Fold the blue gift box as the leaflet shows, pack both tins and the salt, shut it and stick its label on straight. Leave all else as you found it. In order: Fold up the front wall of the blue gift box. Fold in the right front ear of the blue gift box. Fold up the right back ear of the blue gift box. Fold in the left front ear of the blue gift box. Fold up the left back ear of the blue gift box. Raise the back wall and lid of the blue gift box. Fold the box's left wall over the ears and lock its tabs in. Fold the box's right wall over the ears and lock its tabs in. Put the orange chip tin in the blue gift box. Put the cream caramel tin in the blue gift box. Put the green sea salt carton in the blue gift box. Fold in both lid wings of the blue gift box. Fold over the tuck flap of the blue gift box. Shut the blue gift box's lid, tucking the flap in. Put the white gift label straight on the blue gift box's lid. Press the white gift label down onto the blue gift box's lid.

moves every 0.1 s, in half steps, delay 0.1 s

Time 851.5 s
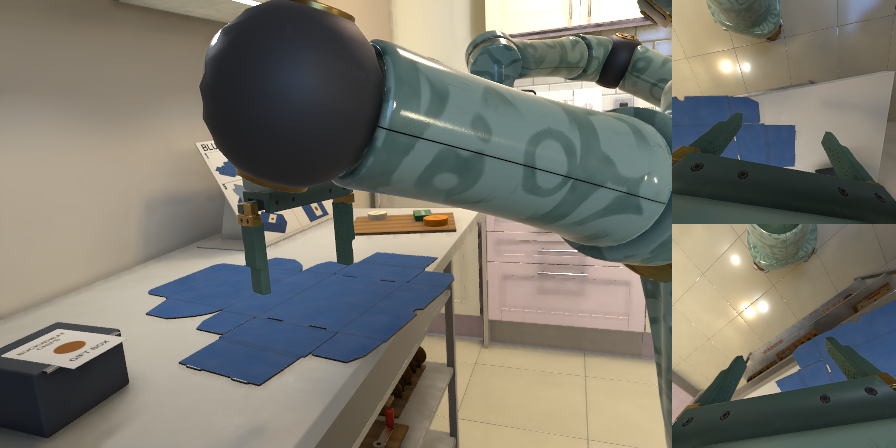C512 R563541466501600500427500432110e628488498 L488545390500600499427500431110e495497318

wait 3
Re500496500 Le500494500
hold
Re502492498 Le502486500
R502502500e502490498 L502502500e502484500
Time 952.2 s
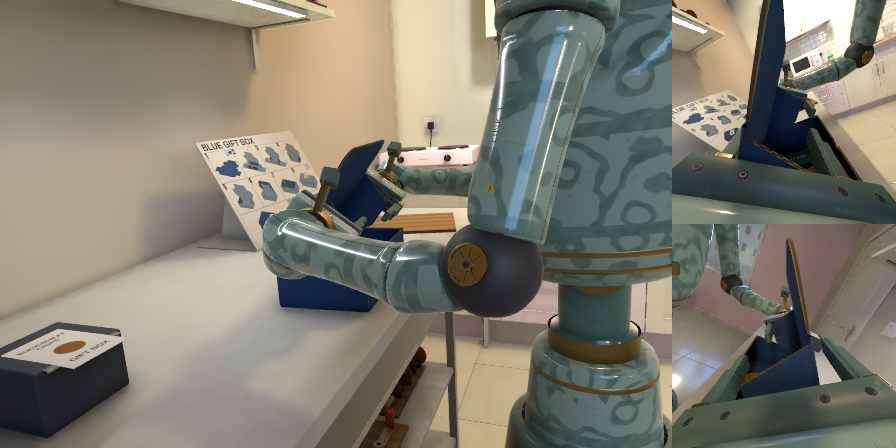C512 R510540494467500406424441527100e598536527 L501542471533500594576559473065e533538369

R520450554503500512500e514482537
R512428533508498521488e507486529
R506408515509498525500e500488522
R502398502509500527488e494490519
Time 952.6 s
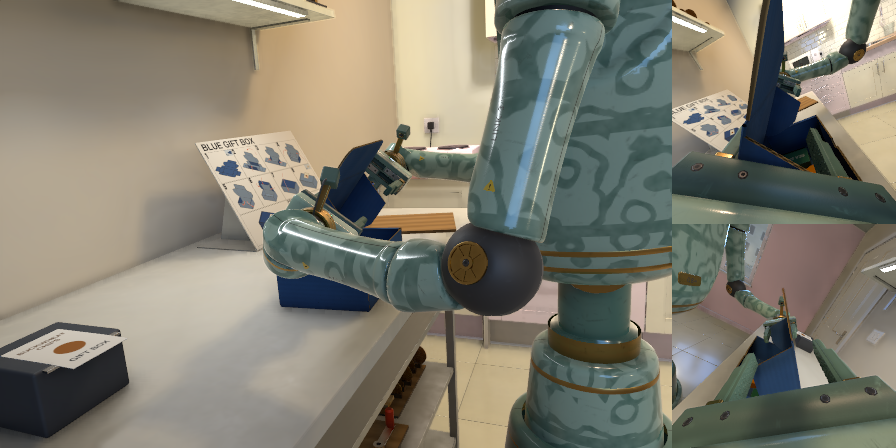C512 R514527505467500406431432524077e600533533 L501542471533500594576559473065e533538369

R502396496509500527500e488490515
R499400490507500527495e479492512
R495422470507500529500e475500495
R492448445509500529500e473512471
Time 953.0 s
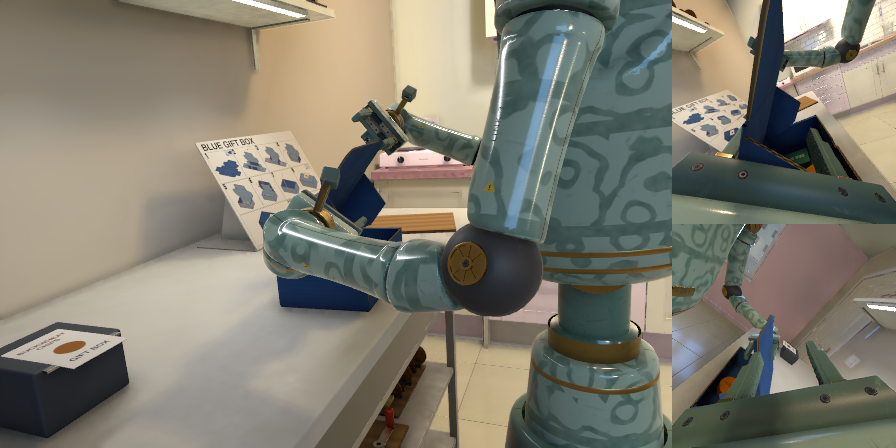C512 R514506503467500406446418519060e596531535 L501542471533500594576559473065e533538369

R489476419509500529500e472524447
R486494411507500527500e475528434
R491500441504500518500e483518454
R498500480e494506483
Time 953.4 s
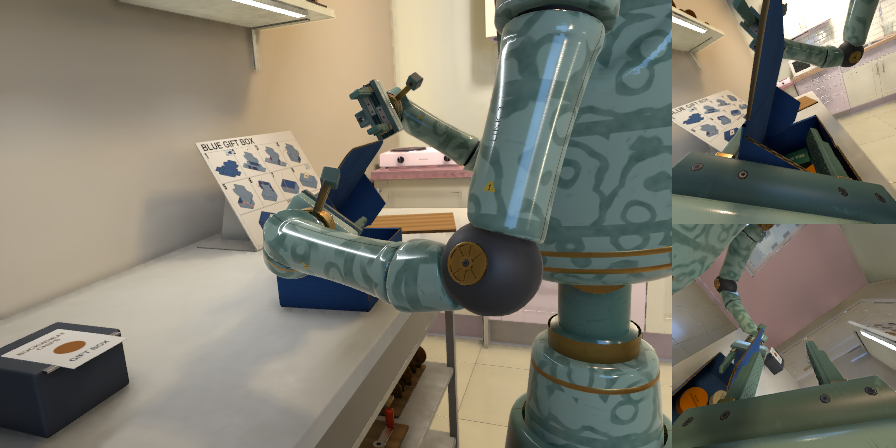C512 R511501487467499406465407513060e591536524 L501542471533500594576559473065e533538369

hold
hold
R505514489502500498500
R512526479
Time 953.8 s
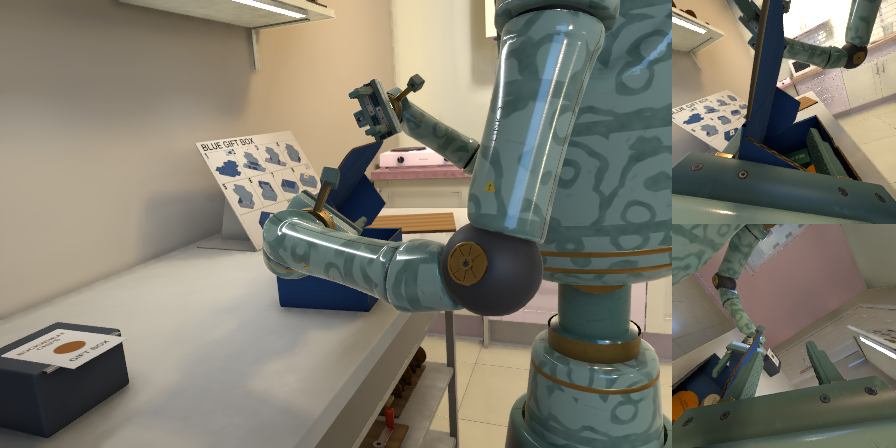C512 R511501486467500406465407513060e592537523 L501542471533500594576559473065e533538369

R516530480
R519532486500500498500
R515536492497500492500e526508483 L500500498
R510538497494500485500e521506488
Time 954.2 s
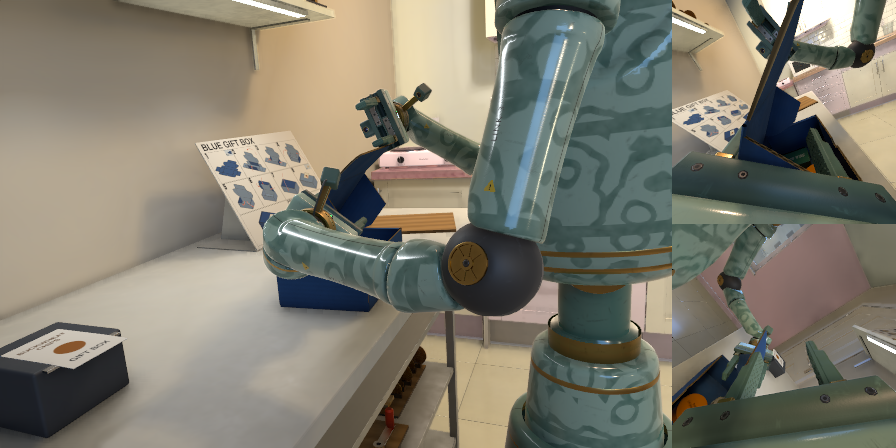C512 R515508482466500406464408513060e598539519 L501542471533500594575560473065e534538369

R502540502493500477500e518502498
R496542504491500471500e513500505
R491544507490500467500e507498507
R489542507490500467500e501498508
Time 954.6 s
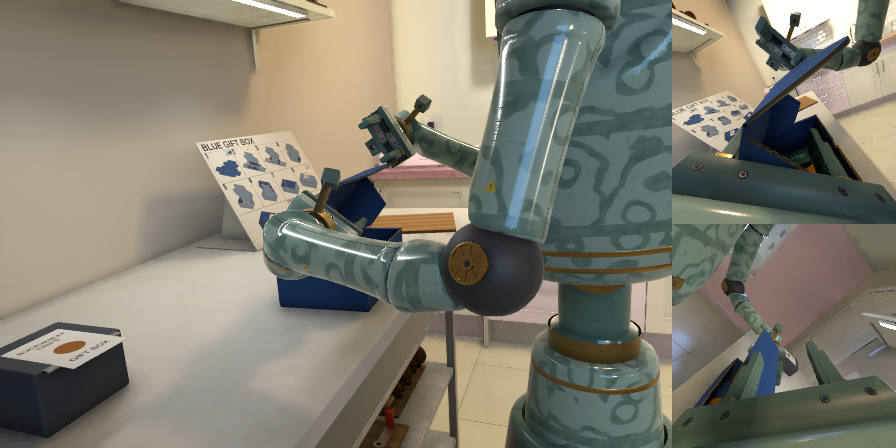C512 R515515482467500406450415518060e600539519 L501542471533500594575560473065e534538369

R485540508490500467500
R481540510491500469500
R479538510491500471500
R479536512493502475500
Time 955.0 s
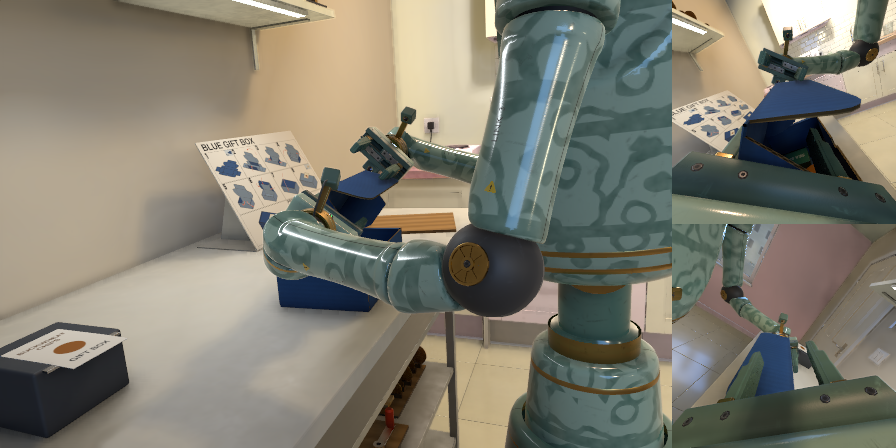C512 R512523483467500406431432524060e599538521 L501542471533500594576560473065e534538369

R479536514496500484500
R481534514500500496500
R489522509
R496510504
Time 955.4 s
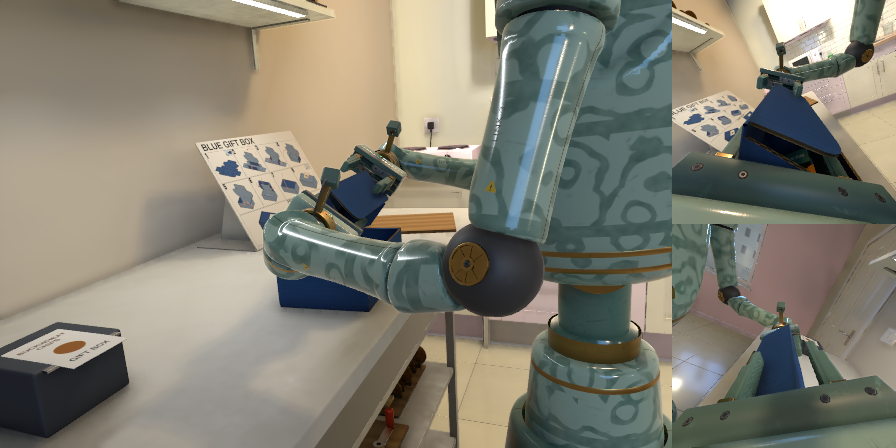C512 R508531485467500406423442527060e596538522 L501542471533500594576560473065e534538369

hold
R502498502
R516480496e514502496
R527462491
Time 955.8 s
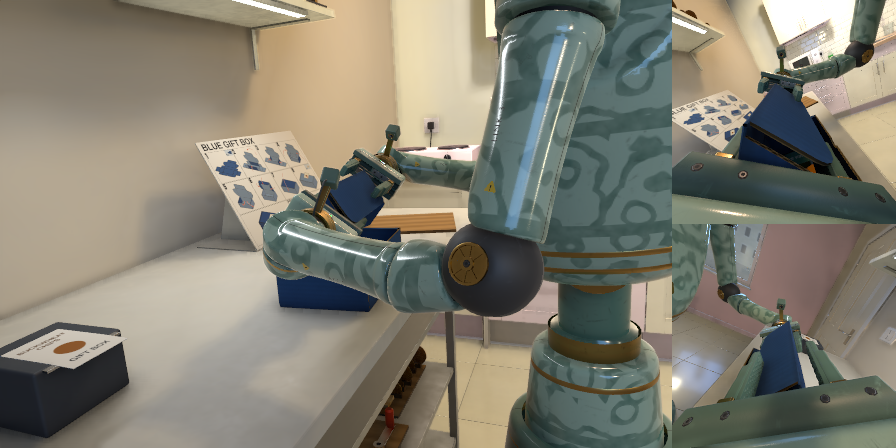C512 R508531485467500406423442527060e597538522 L501542471533500594576559473065e534538369

R525460491
R516468496 L502500498500502498540
R508482499 L501498492
R506494499 L498496480500500500533
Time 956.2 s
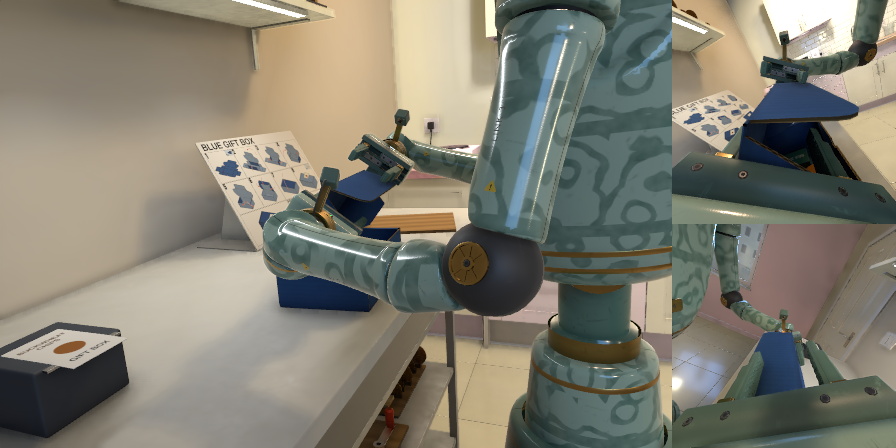C512 R513523484467501406424441527060e601537523 L501542471534500594576559473093e533538368

L487496451
L478498426
L470498413
R500500498 L470500415500500498495
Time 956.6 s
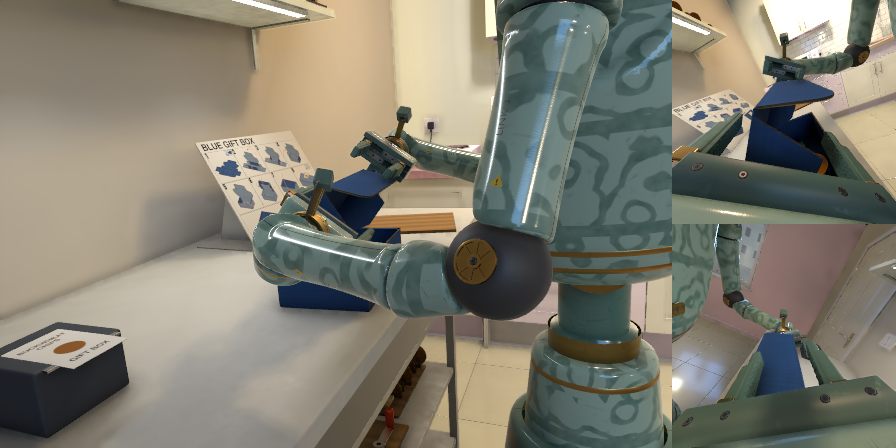C512 R513523484467500406424441527060e601537523 L497542458533500594576559473110e533535358

L478508442497500488500
L485516473494502479494
L491520495491502471500
L492522505488500467493
